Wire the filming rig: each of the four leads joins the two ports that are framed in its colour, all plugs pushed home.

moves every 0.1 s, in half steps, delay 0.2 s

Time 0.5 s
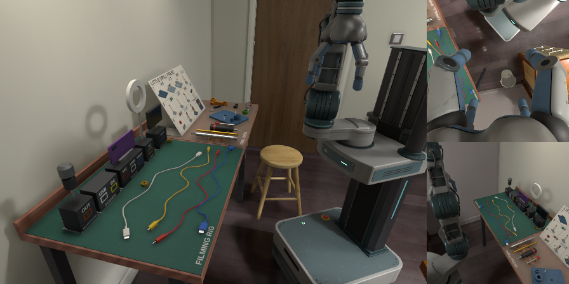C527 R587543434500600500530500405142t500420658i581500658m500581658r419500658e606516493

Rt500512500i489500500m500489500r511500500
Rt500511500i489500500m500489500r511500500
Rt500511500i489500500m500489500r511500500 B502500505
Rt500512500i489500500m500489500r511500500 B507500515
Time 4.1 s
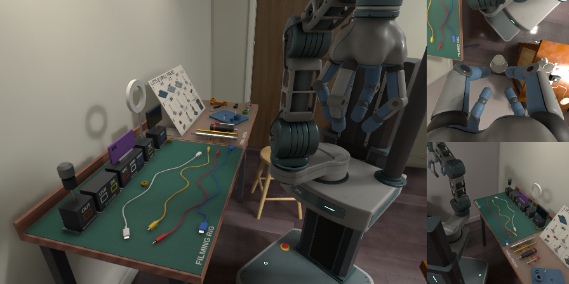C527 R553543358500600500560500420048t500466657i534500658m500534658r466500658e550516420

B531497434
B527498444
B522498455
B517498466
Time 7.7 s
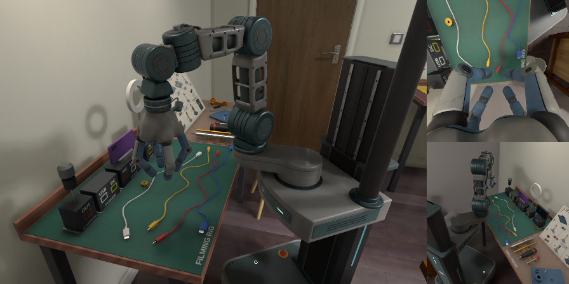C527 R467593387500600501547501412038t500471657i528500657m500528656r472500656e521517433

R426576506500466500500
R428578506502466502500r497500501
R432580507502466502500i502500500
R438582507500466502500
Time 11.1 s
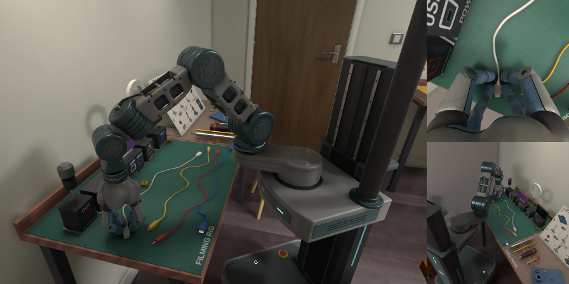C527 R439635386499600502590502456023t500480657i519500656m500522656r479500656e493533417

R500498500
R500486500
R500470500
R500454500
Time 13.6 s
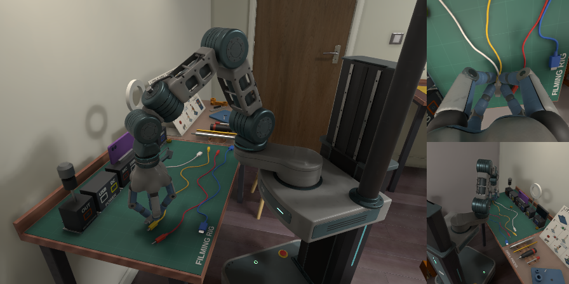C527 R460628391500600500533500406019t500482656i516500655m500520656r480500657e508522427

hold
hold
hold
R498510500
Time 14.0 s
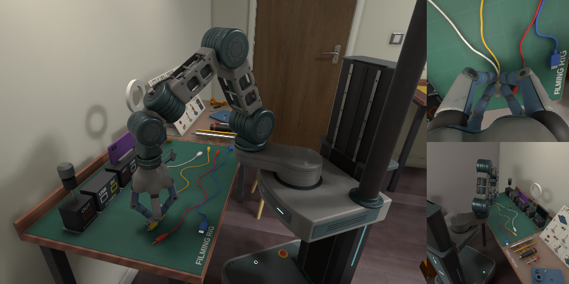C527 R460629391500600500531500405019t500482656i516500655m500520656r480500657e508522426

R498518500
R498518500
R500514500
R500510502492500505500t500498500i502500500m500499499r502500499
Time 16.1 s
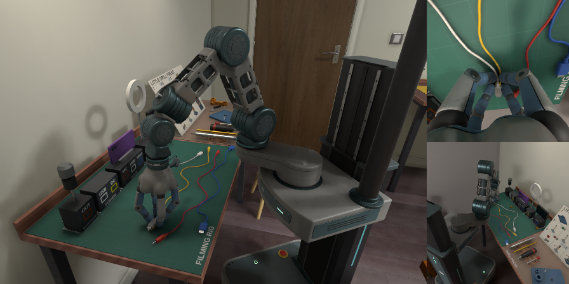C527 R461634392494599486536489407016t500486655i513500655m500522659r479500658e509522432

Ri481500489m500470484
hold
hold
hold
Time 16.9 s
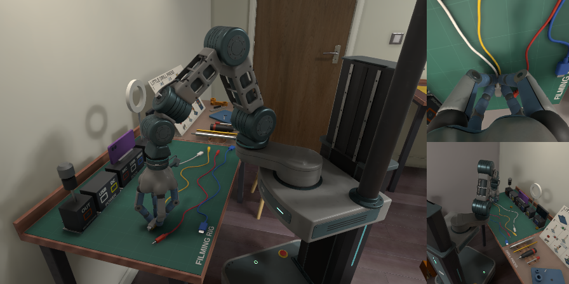C527 R461633393494599486536490407013t500489655i511500655m500521659r479500658e510522433

R500478500
hold
hold
hold
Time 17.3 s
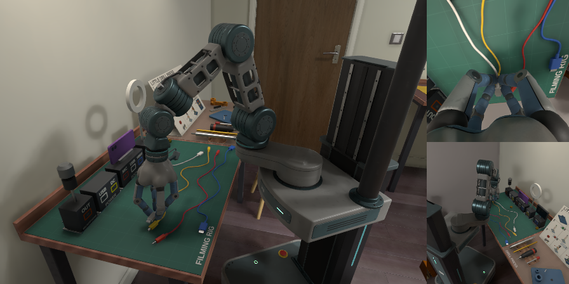C527 R461628393494599486536490407013t500489655i511500655m500521659r479500658e513520434

R496494500500508500500
R492486503500518500500
R488478505500526500500
R487474507498534500500
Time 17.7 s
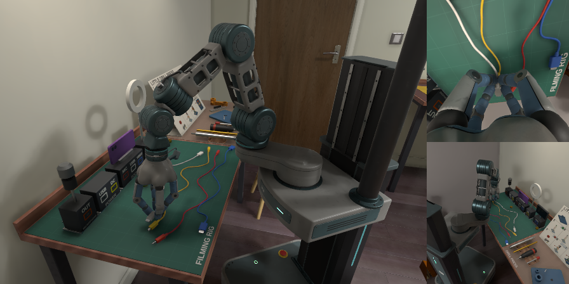C527 R460627393493599487530489405012t500489655i511500655m500521659r479500658e513520434

R485472506498538502500
R485472506500538500500
R483474508500538500500
R479478508500540502500
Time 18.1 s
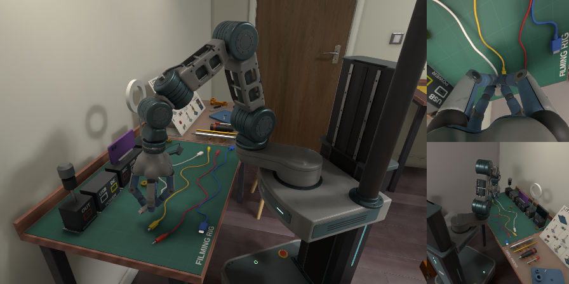C527 R457621394489599488505489401012t500489655i512500655m500521659r479500658e516519435

R477482511500540502500
R475486511498538500500
R473492511498538500500
R471496511500538502500
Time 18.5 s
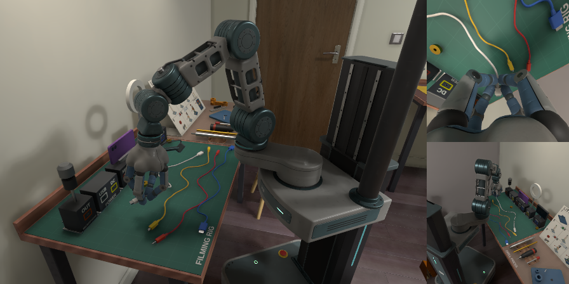C527 R452617396486599492476488404012t500489655i512500655m500521659r479500658e516518435

R471502511500540502500
R473508511500540502500
R475512511500538502500
R477518509500538502500
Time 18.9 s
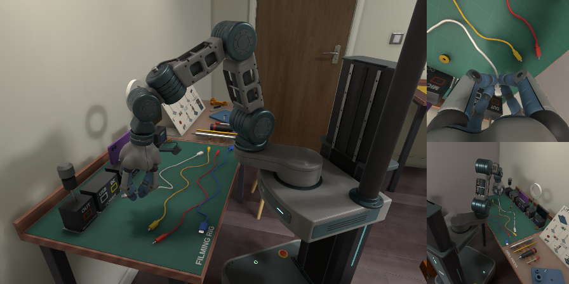C527 R446617399483598496449488415012t500489655i512500655m500521659r479500658e513519433

R479522508500540502500
R483526508500538502500
R485528506500538502500e477514488
R485528508500536502500e477514488
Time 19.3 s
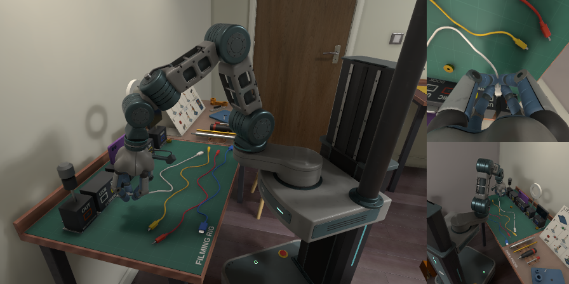C527 R441622401482598501428487432012t500489655i512500655m500521659r479500658e509521429

R487522507500528500500
R492514501500520500500
R496506500
R498502502500504502500
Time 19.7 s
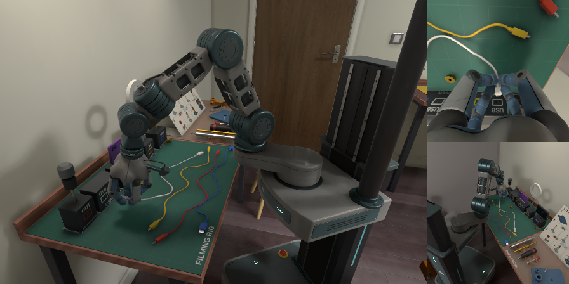C527 R439626402482598505415487449012t500489655i512500655m500521659r479500658e504523426

hold
hold
R488504503
R473508507
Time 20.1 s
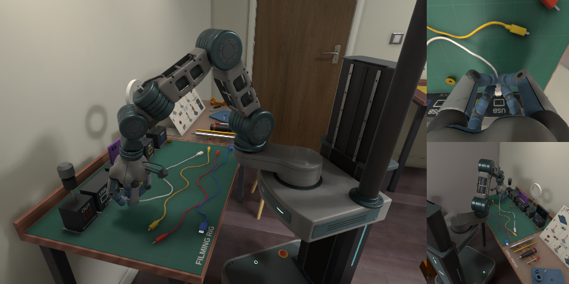C527 R438627402481598506414486451012t500489655i512500655m500521659r479500658e504523426

R465510508500498500500
R467508508500498502500
R473504507
R481502506
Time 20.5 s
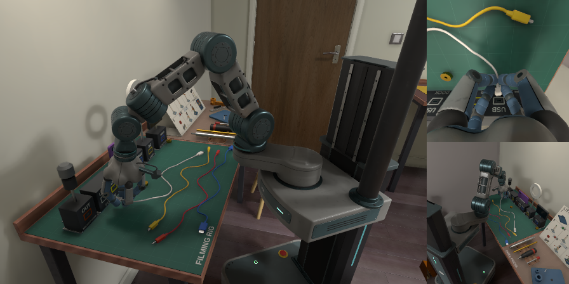C527 R432629404481598506414486450012t500489655i512500655m500521659r479500658e500526425

R486500503
R488498501
R488500501
R490500503
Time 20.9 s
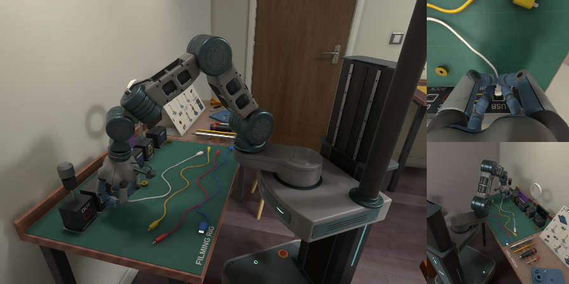C527 R429629405481598506414486450012t500489655i512500655m500521659r479500658e497527425

hold
hold
R496500500
hold
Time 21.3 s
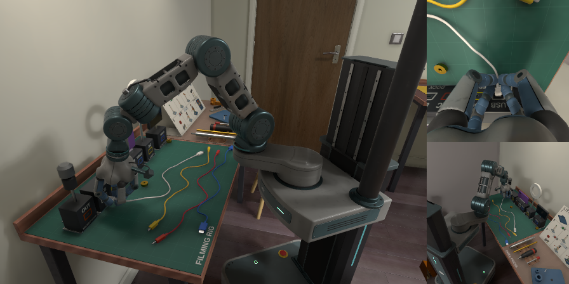C527 R428629405481598506415486450012t500489655i512500655m500521659r479500658e497527425

Rt500512493i479500487m500468482r531500483
R490500503t500513492i477500485m500467480r532500481
R486500503500500502500m500466480
R482500504
R480500504500502504500
Rr532500481
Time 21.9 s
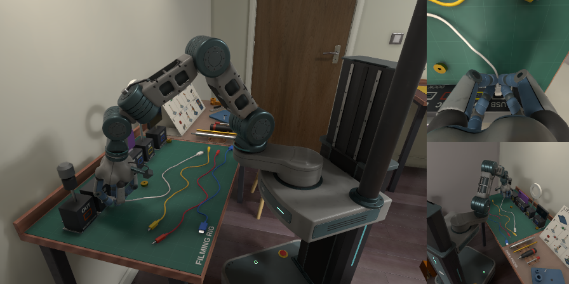C527 R427629405481598506415486450012t500489655i512500655m500520659r480500658e496528425

Rt500513492
hold
hold
R496500500
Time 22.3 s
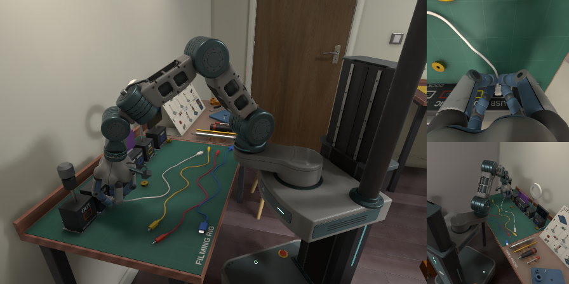C527 R426629405480598506414486450012t500489655i512500655m500520659r480500658e496528424

R502500500
R504500500
hold
hold
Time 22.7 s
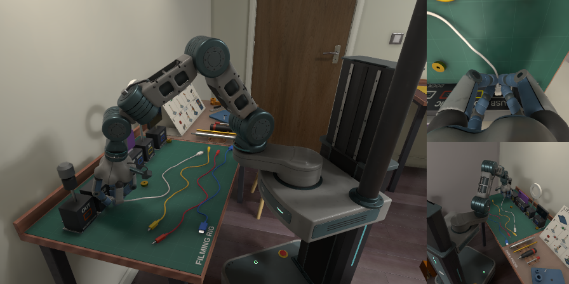C527 R426629405479598506414485451012t500489655i511500655m500521659r480500658e497527425

R504500500i478500486m500466480
Rt500506496i486500491m500475486r523500487
R506500499t500494500i502500498m500492494r507500495
R508498499t500485503i514500502m500505498r495500499
R518482496500498496500t500483503i516500503m500506498r493500499
R529464493499498494500t500485503i516500503m500505498r494500499
R533458490497500494500t500495501i507500502m500503499r496500500
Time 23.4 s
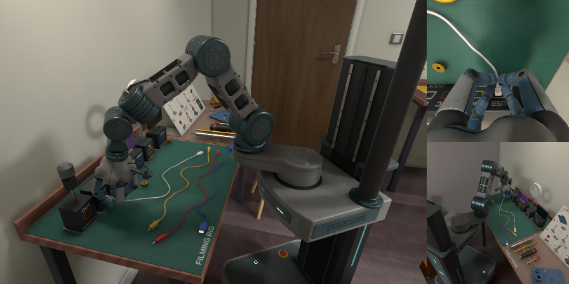C527 R427629405480598506414485451025t500481656i518500655m500524658r477500658e498527425

R533466492i502500500m500501500r499500500
R520480496t500502500i499500500
R508492497500500498500
Ri499500500
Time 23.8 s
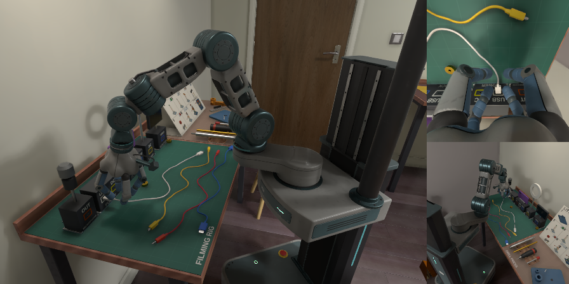C527 R434621403482598505414487450037t500472658i528500658m500528657r472500657e504523427

hold
R500498502500502500500t500497500i503500500m500503500r497500500
R503488506500508500500
R507478513500514498500
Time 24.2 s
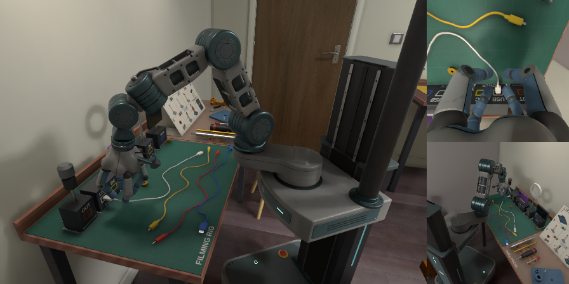C527 R434620403483598505414488450035t500473658i527500658m500527657r473500657e503523427

R517474528500524498500
R523478542500532496500
R528486551498536496500
R528492553498538496500
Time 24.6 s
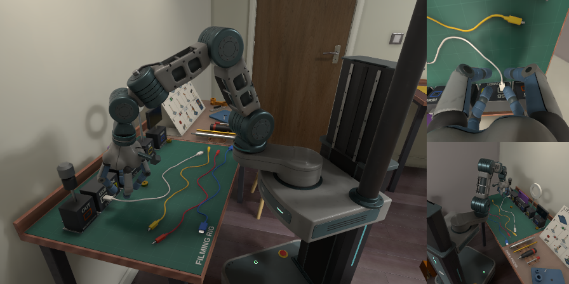C527 R437616407485599507408488462041t500470658i530500658m500530657r470500657e507521430

R532496557498538496500
R532500559498538496500
R532500559498538496500
R532500559498538496500
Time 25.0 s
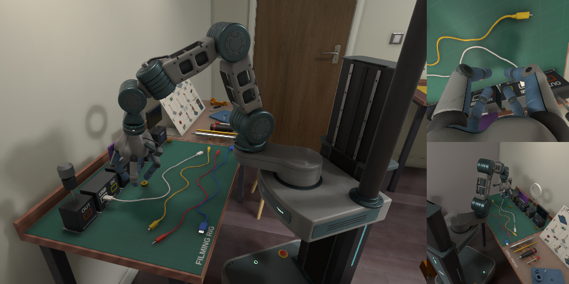C527 R443615419489599508401490489041t500470658i531500658m500530657r470500657e512519436

R532500559498536498500
R533500561498536498500
R532500559498538496500
R532500559498538496500
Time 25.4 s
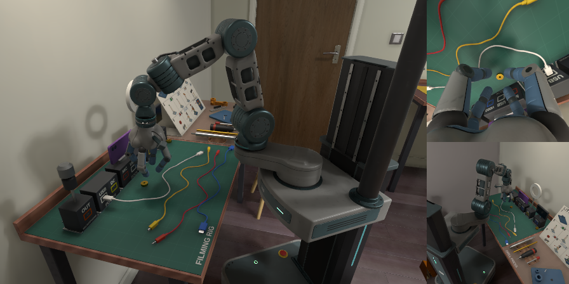C527 R450615432493599509402492517041t500470658i531500658m500530657r470500657e518517442

R532500559498536498500
R533500561496538498500e528498533
R532500559496538498500
R534500559496536498500
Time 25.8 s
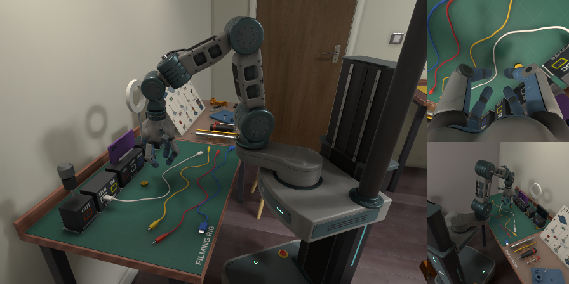C527 R457615444497600508410494543041t500470658i531500658m500530657r470500657e524517448

R532498559498536498500
R532500559498538498500
R532500559496538500500
R535500561496538500500
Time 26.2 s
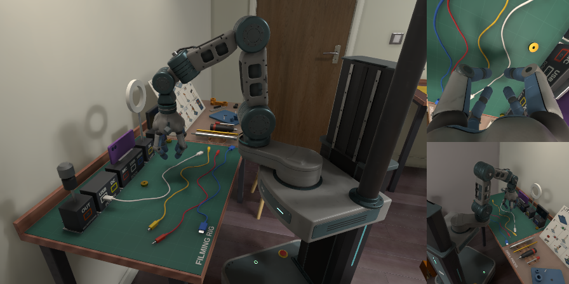C527 R464615457500600505425496566041t500470658i531500658m500530657r470500657e529516453

R535500561496536500500
R532502557496536500500
R530506555498538500500
R530512553498538500500
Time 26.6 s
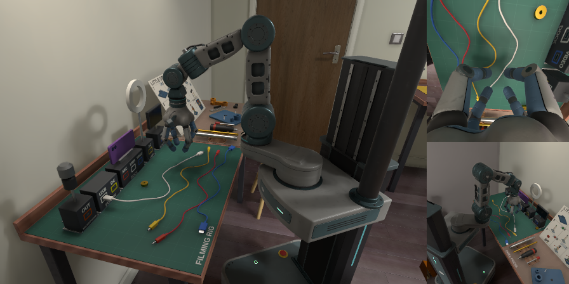C527 R472615469500600502446498584041t500470658i531500658m500530657r470500657e535516456

R527520549496536500500
R525528546496536502500
R520538540498536502500
R519546530498534502500
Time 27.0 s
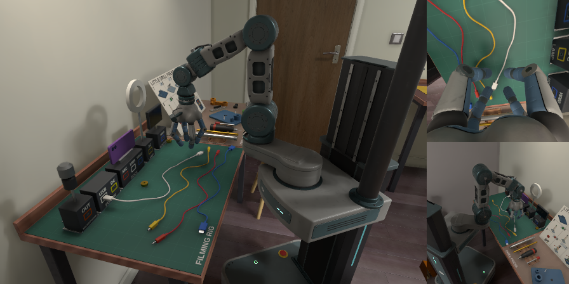C527 R478618480500600499471501596041t500470658i531500658m500530657r470500657e536516460

R514540523498528502500
R510528517500520502500
R505514508500510500500
hold
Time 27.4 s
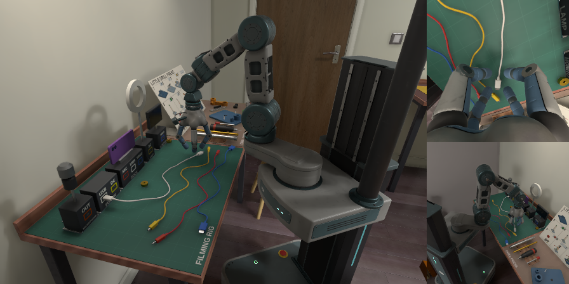C527 R481626486498600498494502600041t500470658i531500658m500530657r470500657e533516463

R500500500
hold
R500502500
R500510502
R502520504
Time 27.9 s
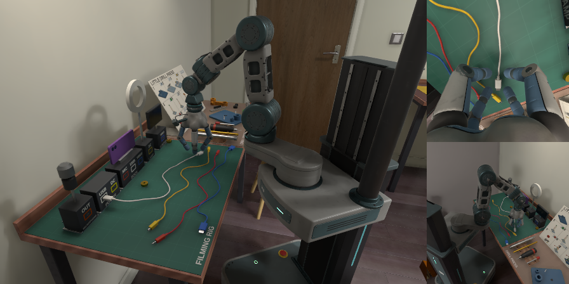C527 R482628487499600498497502600041t500470658i531500658m500530657r470500657e532517463

R502526504
R500524502
R500522500
R500520500t500506500i494500500m500494500r505500500
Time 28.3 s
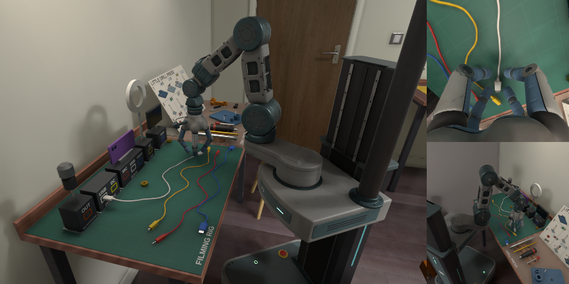C527 R482632488499600498497502600041t500470658i531500658m500530657r470500657e529517465

R500514500i489500500m500489500r511500500
R500506500t500506500i493500500
Rt500506500i494500500m500495500r505500500
Rt500502499i498500499m500498499
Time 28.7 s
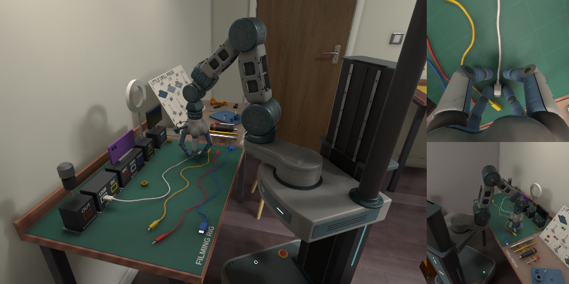C527 R482635488499600498497502600031t500475658i524500658m500525658r476500657e527518466

Rt500504498i494500497m500494497r504500497
Rr505500497
Rt500503499i494500498m500493498r506500498
Rm500494498
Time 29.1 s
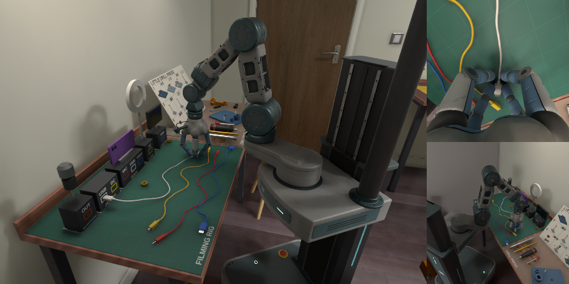C527 R482635488499600499497501600024t500479657i519500656m500522657r479500657e527518466

hold
hold
hold
R500492498
